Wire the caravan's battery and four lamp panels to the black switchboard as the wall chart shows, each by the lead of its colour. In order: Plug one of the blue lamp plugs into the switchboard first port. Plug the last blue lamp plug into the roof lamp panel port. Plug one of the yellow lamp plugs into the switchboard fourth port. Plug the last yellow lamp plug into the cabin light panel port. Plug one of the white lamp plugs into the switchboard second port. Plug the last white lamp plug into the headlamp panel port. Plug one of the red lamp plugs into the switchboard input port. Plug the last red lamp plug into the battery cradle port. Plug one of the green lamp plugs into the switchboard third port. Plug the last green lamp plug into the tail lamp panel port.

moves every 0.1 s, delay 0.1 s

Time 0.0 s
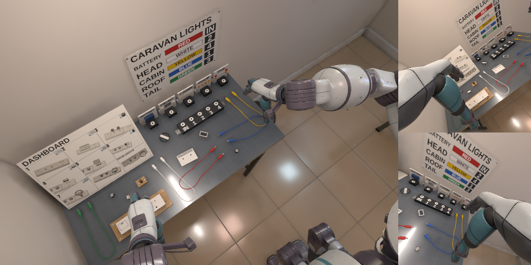C567 R559711372500600500455499589119t521486652i530630654m506630655e679688375 L467697265500600500545499411119t521513652i530370654m506370654e493722163

hold
R500498500 L500498500
R500493500e496508500 L500494500e500495500
R500487499e493510500 L501488499e500489500
R500484499e492506499 L501483499e501484499
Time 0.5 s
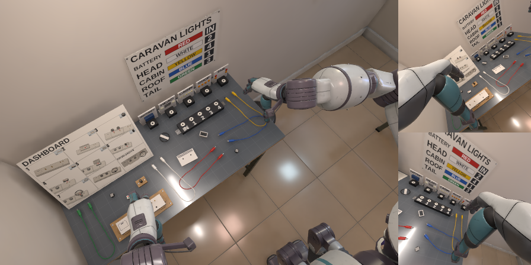C567 R559709372500600500455499589119t521486652i530630654m506630655e678689375 L467695265500600500545500411119t521513652i530370654m506370654e493721163

R501480500e493500497 L500479499e501479498
R500474500501500500500e493494496 L500474500e501473497
R500473499e492492496 L500473500e501471496
R500475500e493491496 L500475500501500500500e501474497
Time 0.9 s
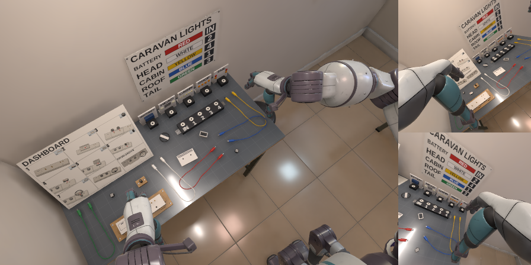C567 R559699372499600501455499589119t521486652i530630654m506630655e675689374 L467685265500600500545499411119t521513652i530370654m506370654e493711162

R500479500e495490496 L500479500e501478497
R499480500e496488496 L500480500e501478497
R500479500e496487496 L500479500e501477498
R500478500e497487496 L500477500e501476498
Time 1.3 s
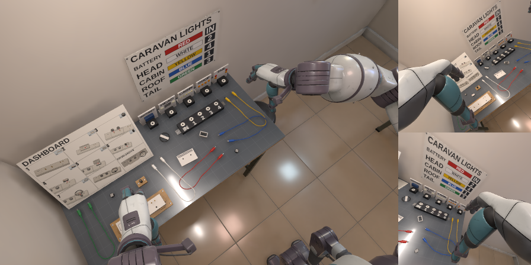C567 R559689372499600501455499589119t521486652i530630654m506630655e673685373 L467675265501600500545500411119t521513652i530370654m506370654e493700161

R500477500e497486496 L500477500e501476498
R500478500e497485496 L500478500e501476497
R500478500e497486496 L500478500e501476497
R500478500e497486496 L500478500e501476497
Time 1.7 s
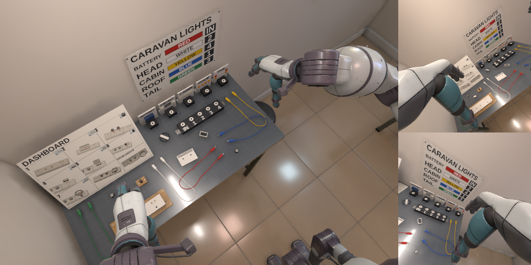C567 R559679372500600501455499589119t521486652i530630654m506630655e671679371 L467665265501600500545500411119t521513652i530370654m506370654e494689160

R500477500e497486496 L500478500e501476497
R500481500e497487496 L500481499e501479497
R500483500e498488496 L500482499e501481497
R500483500e498488496 L500483500e501481497
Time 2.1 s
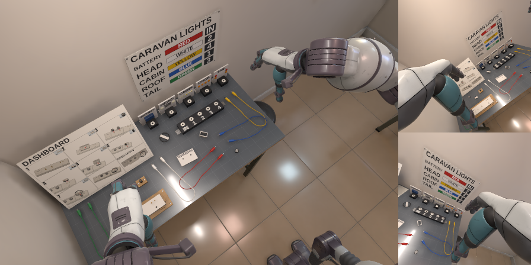C567 R559670372500600501455499589119t521486652i530630654m506630655e670673369 L467656264501600500545500411119t521513652i530370654m506370654e494679158

R500482499e498489495 L500483501e502480497
R500481499e497489494 L500480500e502477496
R499480500e497487493 L500480500e502475496
R499484500e498490493 L500483500e502478496
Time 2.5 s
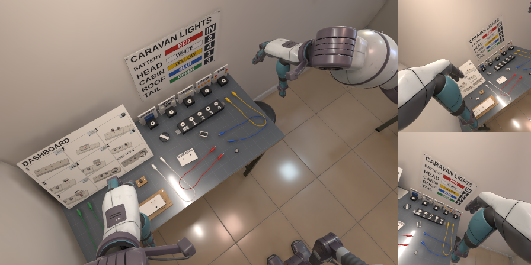C567 R559662372499600501455499589119t521486652i530630654m506630655e668668367 L467648265501600500545500411119t521513652i530370654m506370654e495669157

R500489501e498494492 L500488501e502483497
Re497502493 L499493502500500500500e501489498
R499501501499500500500e495508495 L499499502499500500500
Re496508498 L499502501
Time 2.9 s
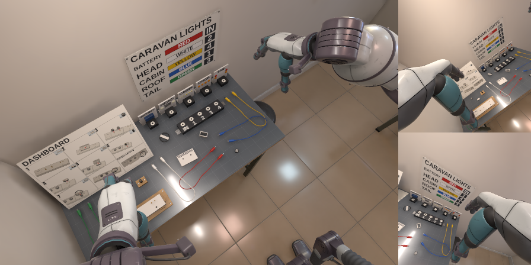C567 R559658372499600501455499589119t521486652i530630654m506630655e667665364 L467644265501600500545500411119t521513652i530370654m506370654e496661155

hold
L500498499
hold
B501500501
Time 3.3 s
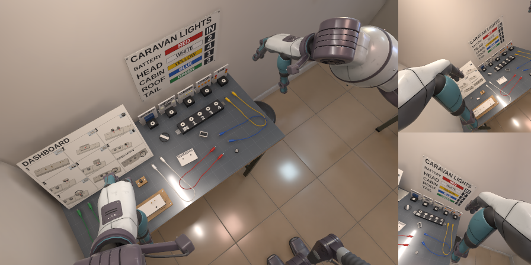C567 R559659372500600500455500589119t521486652i530630654m506630655e666667363 L467645265501600499545499411119t521513652i530370654m506370654e496661155

B510501504
B525502511
B539503518
B547504522
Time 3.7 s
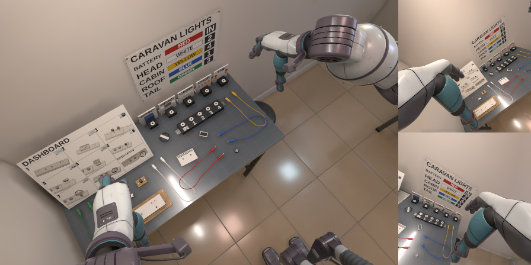C567 R553657374499600501453499588119t521486652i530630654m506630655e662667367 L464643265500600500547500412119t521514652i530370654m506370654e494661157

B547504521
B537503516
B520502509
hold
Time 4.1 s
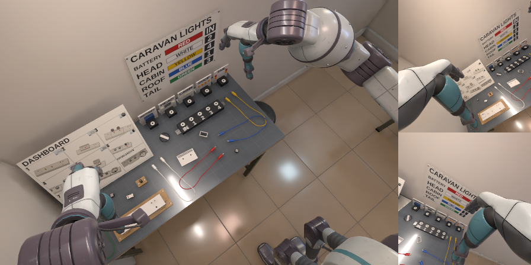C567 R532661386500600499448501586119t521486652i530630654m506630655e642667383 L448646273501600499552498415119t521514652i530370654m506370654e488661163

hold
hold
hold
hold
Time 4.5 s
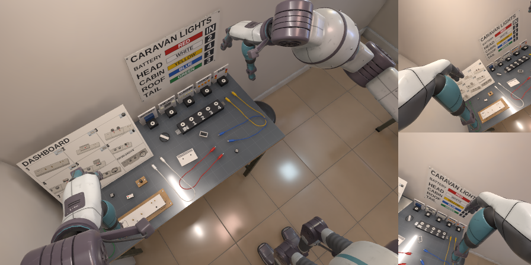C567 R534658383499600501448499585119t521486652i530630654m506630655e641667384 L451644269500600500552500415119t521514652i530370654m506370654e487660163

hold
hold
hold
hold
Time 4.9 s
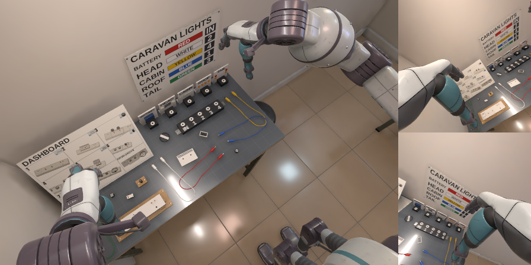C567 R533659384500600500448500585119t521486652i530630654m506630655e641667384 L449645271501600499552499415119t521514652i530370654m506370654e487661163

hold
Ri499500500m500498500
Ri497500500m500476498
Ri494500500m500446482
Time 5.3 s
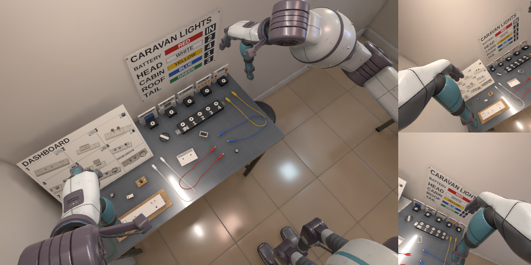C567 R533659384500600500448500585119t521486652i529630654m506628654e641667384 L450645270501600499552499415119t521514652i530370654m506370654e487661163

Ri493500499m502434454
Rm503454449
Rm502481465
Rm501495486
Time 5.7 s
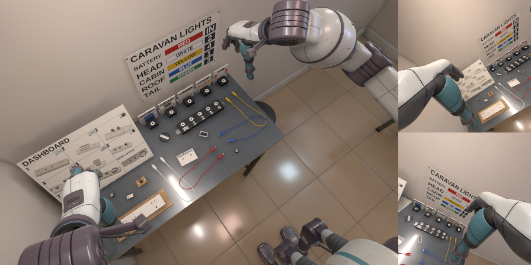C567 R533659384500600500448500585085t521486652i522626654m508557605e641667384 L450644270501600500552499415119t521514652i530370654m506370654e487661163

Rm500498492
Ri499499500m500500494
R501504500t500503501i499496501e504498502 L501504504500502501500
R502510499t500507501i500494500e512496505 L501512511500506503500
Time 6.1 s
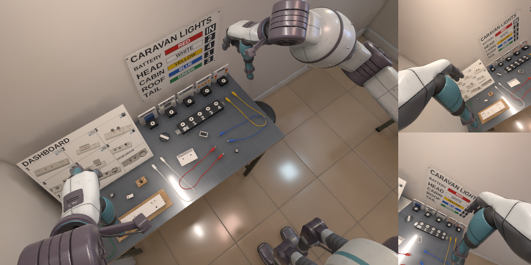C567 R533659384500600500448500585082t521486652i521623655m508554594e641667384 L450645270500600500552499414119t521514652i530370654m506370654e487661163

R502516499499499501500t500510501i500493499e517495507 L501522519500511507500
R502520499498499502500t500510500i500492499e520497507 L501528526500516510500
R503526499497499503500t500510500i500492499e521507506 L502534531500520512500
R504531498496498504500t500510500i500491500e520520504 L503536534501523513500
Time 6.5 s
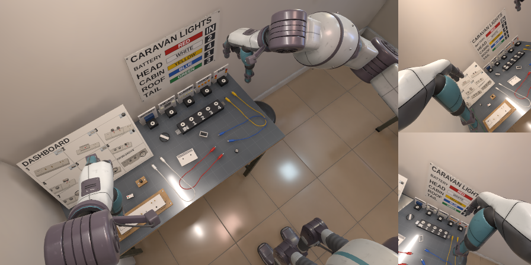C567 R534666383498600499447500585065t522498653i521613655m508555593e647665386 L450655279489599500535504406119t521514652i530370654m506370654e487665165

R504536498495498505500t500511500i500490495e519530502 L503539536501524514500
R504537498495498505500t500510499i501489490 L502539536501523514500
R504536498496498505500t500510493i502490485 L502539536501523514500
R505536498496498505500t502511485i503491486 L503539535501524514500
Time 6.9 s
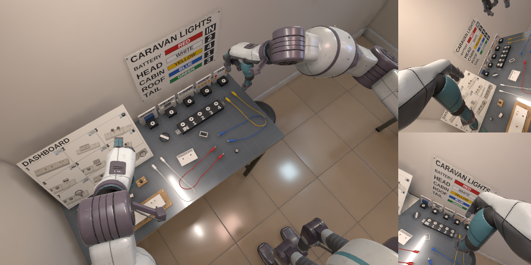C567 R535681382492599493445502583044t522512653i522598647m508555593e655676387 L450671295471595508499508400119t521514652i530370654m506370654e486672168

R505535498496498505500t502510482i502492491 L503539535501524514500
R505536498495498505500t502507487i502491496e522528497 L502539535501524514500
R504536498495498505500t500507494i501490499e521529496 L502537533500522513500
R504536498496499505500t500508498i501495500e518536492 L502532529500519511500
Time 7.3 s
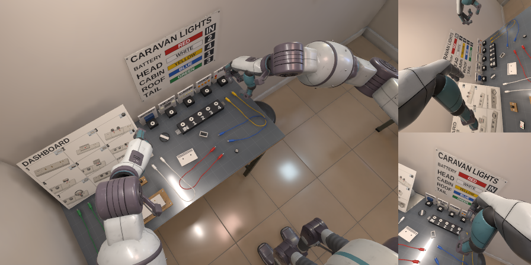C567 R537697381485598486442502581025t524524634i525586635m508555593e664689386 L451687310457587522463505407119t521514652i530370654m506370654e485683175

R505536497496499505500t500509500i501496501 L502525522500514509500
R504536497496499506500i500496500 L501518516501509506500
R505537497496499506500t500507500 L501510509501505503500
R506541497496499506500t500501498i500495498m500500499 L501504503500502501500
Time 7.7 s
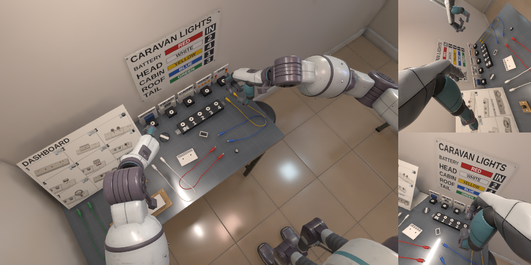C567 R538712380477595481440502580013t524534634i526580635m508555593e672703383 L451697320452582531446500416119t521514652i530370654m506370654e485692182

R505541497496499506500t500497500i500499500m500499500
R504539498496499506500t500499500e523524488
R503536497496499506500t500503501i500502501m500500501
R504536497496499506500t500501500i500499500
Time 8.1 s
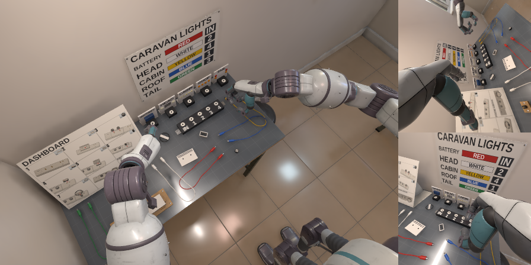C567 R540729378470592475439502579011t524534633i526578635m508554593e681715377 L452697320452582531445500416119t521514652i530370654m506370654e485693183

R504537497496500505500t501506497i501493497m500500497 L500501500
R503536498496500505500t500501500i500501500m500500499
R503536498496500506500t500501501m500500501e518519486
R503536497496500506500i499504502e518518486
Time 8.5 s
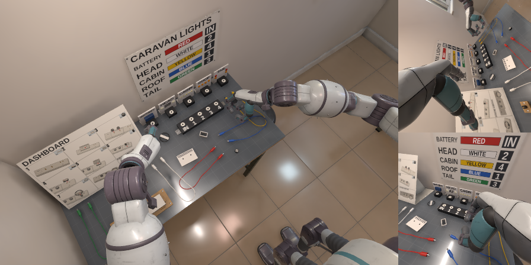C567 R541744377464588469438502578006t525538632i527576634m508554592e689724371 L452698320452582531445500416119t521514652i530370654m506370654e485693183

R502536497497500506500m500500501e515518485
R501536497497500506500e513519484
R500535497497500505500e510517485
R498532496497500505500e506516486
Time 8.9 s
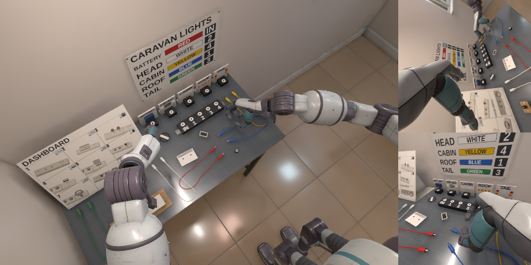C567 R541760375457583465437501578008t524538634i526579636m508554593e695732365 L452698320452582531445500416119t521514652i530370654m506370654e485693183

R497527496498500504500e503513488
R497522497e501510491
R498517498499501501500e499507494
R498514498
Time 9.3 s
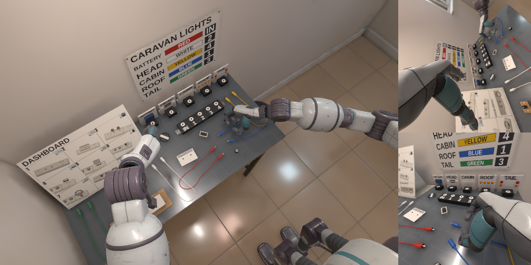C567 R540770374453580462437500578008t524538634i526579636m508554593e697737360 L452698320452582531445500416119t521514652i530370654m506370654e485693183

R499510499
hold
hold
R499500500
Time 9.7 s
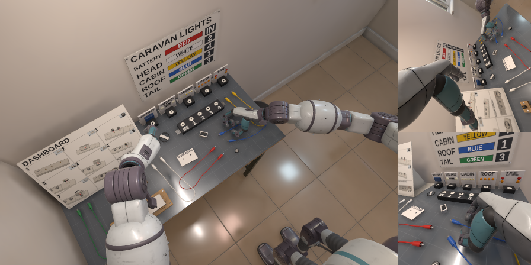C567 R540774374453580462438500578008t524538634i526579636m508554593e696739359 L452698320452582531445500416119t521514652i530370654m506370654e485693183

R492501498
R485503496
R483506494
R487509493
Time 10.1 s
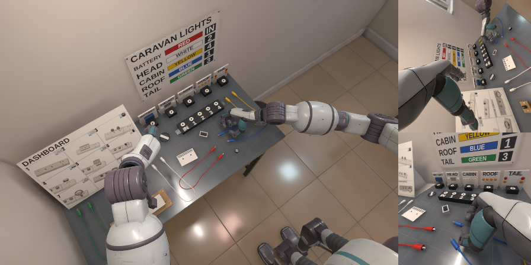C567 R535775372453580462438500578008t524538634i526579636m508554593e693740358 L452698320452582531445500416119t521514652i530370654m506370654e485693183

R493509494
R498509498501500500500
R500506500
hold
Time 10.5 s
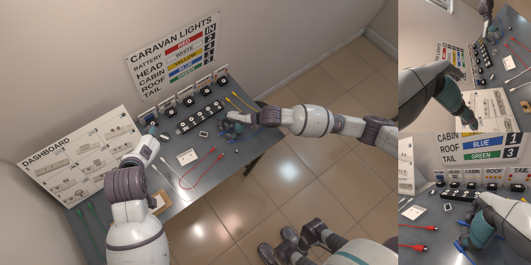C567 R533778371453580463438500578008t525538633i526579636m508554593e689742357 L452697320452582531445500416119t521514652i530370654m506370654e485693183

hold
hold
Rt498502500i500498500
Rt499505500i501495500
hold
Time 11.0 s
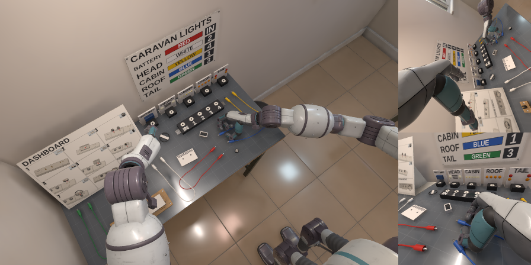C567 R533778371453580463438500578008t525538633i526578636m508554593e689742356 L452698320452582531445500416119t521514652i530370654m506370654e485693183

R500503500i501495500
Ri500495500
Rt498503500i500495500
Ri500495500
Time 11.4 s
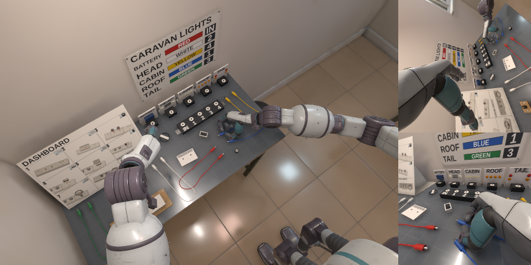C567 R533778371453580463438500578001t526541633i527572636m508554593e690742356 L452698320452582531445500416119t521514652i530370654m506370654e485693183

Rt499504500i501495500
Rt499500500i500499500
Rt499502499i500498498m500500499
Rt499505497i501495496m500500496
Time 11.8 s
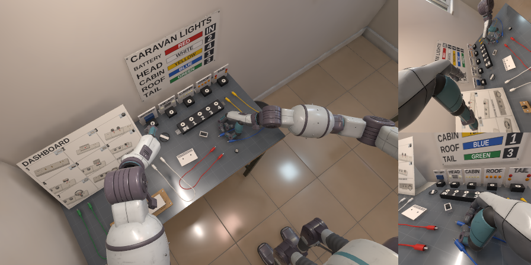C567 R533778371453580463438500578000t525542634i527568637m508554593e690742356 L452698320452582531445500416119t521514652i530370654m506370654e485693183

Rt499503499i501497498
Rt499505499i500496499m500500496
Rm500500496
Rt500506498i501495498m500500496
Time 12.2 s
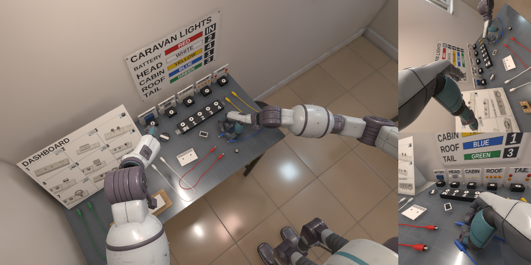C567 R533778371453580463438500578000t525542633i527568635m508554589e690742356 L452698320452582531445500416119t521514652i530370654m506370654e485693183

Rt499507497i501494497m500500496
hold
R500501500t500508497m500500496
R500491500t500509496i502493496
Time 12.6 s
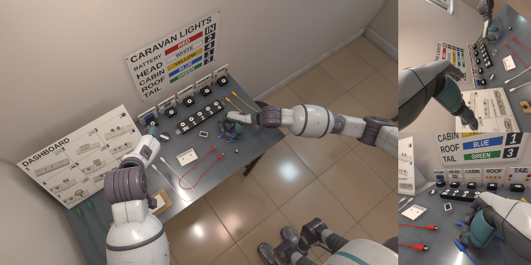C567 R533778371453580463438500578000t525542633i527568636m509554584e690742356 L452698320452582531445500416119t521514652i530370654m506370654e485693183

R500480501502498500500i501492496m500501497
R498470503509494499500t501509496e497482517
R497468504516489497500t501506497i501494497m500501498
R494466507520486496500t501506498i501495498
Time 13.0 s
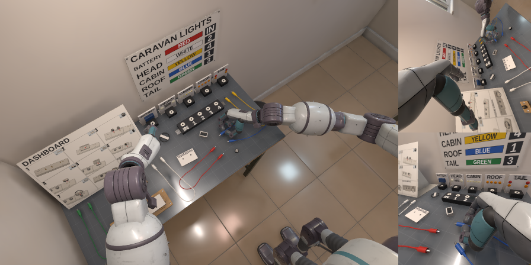C567 R533771371455582466435496576000t524543633i527568636m509555580e689739360 L452698320452582531445500416119t521514652i530370654m506370654e485693183

R492466509521484496500t501505498i501496498
R490465512522484495500t501506498
R490466514522484495500i501495497
R488466514522484496500t501507497i501494497e484463523
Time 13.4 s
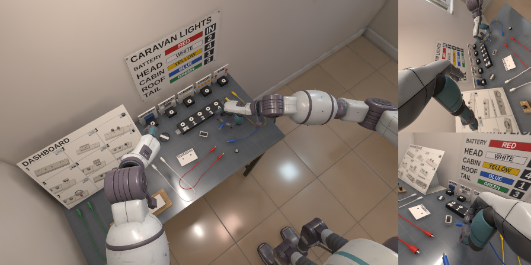C567 R530757376466593485419480556000t524543634i528568636m509556579e684726370 L452698320452582531445500416119t521514652i530370654m506370654e485693183

R486468515522485496500t501506497i501495497e484463521 L500500500
R482470514522485496500
R478474512522484496500
R471481508522484496500
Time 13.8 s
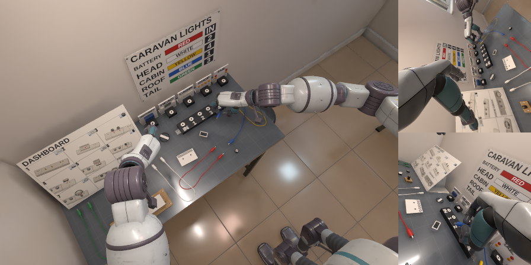C567 R524743383473596510408472527000t524543634i528568636m509556579e677711379 L452698320452582531445500416119t521514652i530370654m506370654e485693183

R467490504522485496500
R464501499522485496500t502508496i501494496
R464508497522484496500i501493496
R466513495522484496500t502509496i501492496e467487498
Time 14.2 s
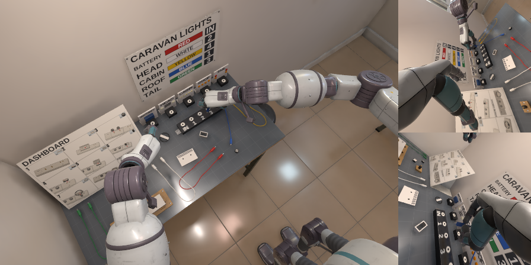C567 R511738387475590535403474496000t524543634i528568636m509556579e663701382 L452698320452582531445500416119t521514652i530370654m506370654e485693183

R469517495522485497500t502510495i502491495e470489496
R475525496522485497500
R482530499522485497500
R490533501519486497500
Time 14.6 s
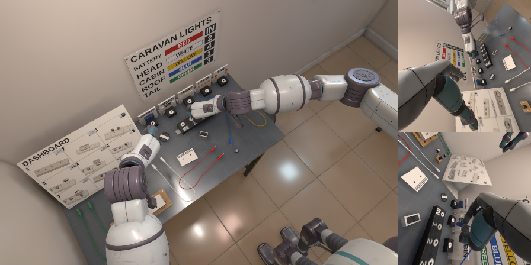C567 R497744386469577556407487467000t525543634i528568636m509556579e650696380 L451697320452582531445500416119t521514652i530370654m506370654e485693183

R495529504515489497500
R497525504508494498500
R498521504502498500500t502508496i501494496
R500513502t502505497i500496498
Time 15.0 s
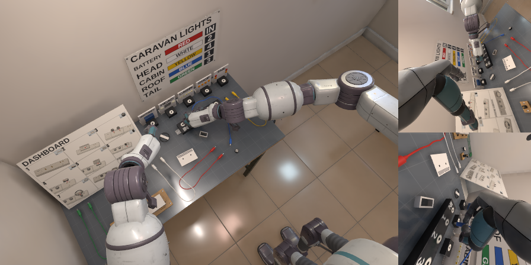C567 R493756388463564567413500451000t525543634i528568636m509556579e646698378 L452698320452582531445500416119t521514652i530370654m506370654e485693183

hold
R500500500500500500500
hold
hold
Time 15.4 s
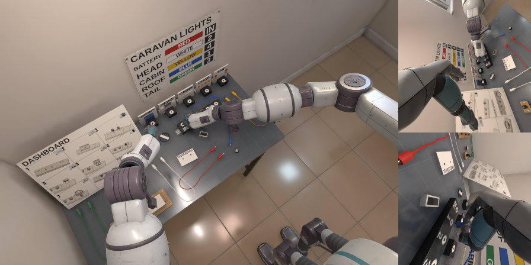C567 R493760388462564567413500451000t526543634i527568636m509556579e646700377 L452698320452582531445500416119t521514652i530370654m506370654e485693183

hold
R500500499503500499500
R499501498506500498500t501508497i501494497m500500501
R499502497507500497500t501510495i502491495
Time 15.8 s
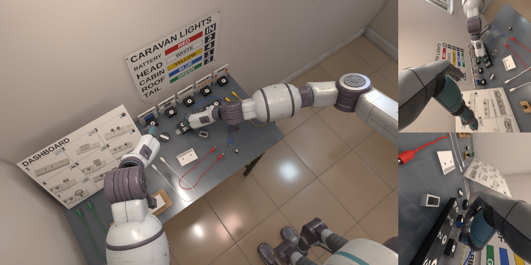C567 R493760388463563568413501451000t526543633i527568636m509556579e645700377 L452698320452582531445500416119t521514652i530370654m506370654e485693183

R499501498507500497500
R499501499t501511495m500500499
R500502500
R500504500
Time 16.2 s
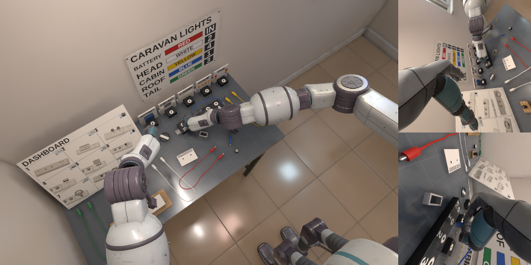C567 R493760388465558573413509451000t525543633i528568636m509556580e643700376 L452698320452582531445500416119t521514652i530370654m506370654e485693183

R500505500
R500505500
R500505500
R500504500
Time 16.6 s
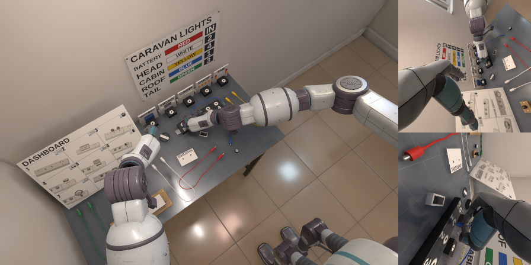C567 R493762388465559573413509451000t525543634i528568636m509556579e643701376 L452698320452582531445500416119t521514652i530370654m506370654e485693183

R501505500t503511494i502489494
Rt503513494i502487493
Rt504515492i502485491
Rt504517491i502484490
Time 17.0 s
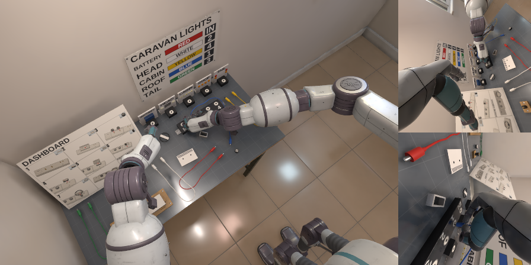C567 R493762387464558573413509451000t524543633i529568636m509556579e643702375 L452697320452582531445500416119t521514652i530370654m506370654e485693183

Rt504519490i503482489
Rt505521489i504480487
R500500501
R500496500
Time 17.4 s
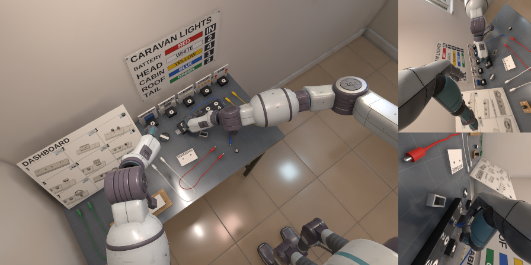C567 R493763387465559573413509451000t524544633i527568636m509556579e643702375 L452698320452582531445500416119t521514652i530370654m506370654e485693183

R499494500
R499493500t504517491i504484490m500501499
R500496499t503513493i503488493m500501498
Rt502510495i502491495
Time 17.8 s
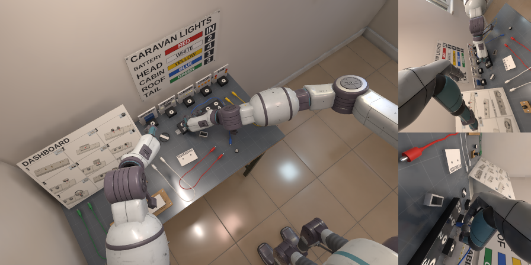C567 R493761387465559573413509451000t525544634i527568637m509556578e643701376 L452698320452582531445500416119t521514652i530370654m506370654e485693183

Rm501500500
Ri500490494m500500501
hold
hold
